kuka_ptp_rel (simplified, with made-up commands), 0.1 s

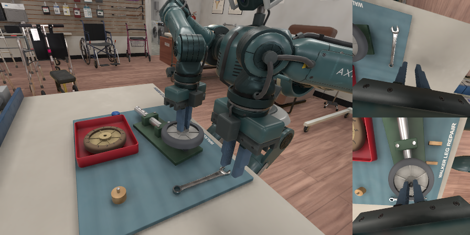R joints 117 -17 -113 68 -53 74 148, 410 154 106, 0 0 -100, -96 -28 0, 12. L joints 111 70 -100 106 99 -97 36, 418 357 134, 0 0 -100, 0 100 0, 22. Torso joints 265. Base. Camera 649 541 382, -42 -76 -48, -89 46 5

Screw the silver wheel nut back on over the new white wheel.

R: PTP_REL {A1 0.04, A2 -0.13, A3 0.18, A4 -0.14, A5 -0.03, A6 0.18, A7 0.09}
R: GRIP(0.0)
L: PTP_REL {A1 0.01, A2 0.05, A3 0.01, A4 0.04, A5 -0.01, A6 0.01, A7 -0.01}
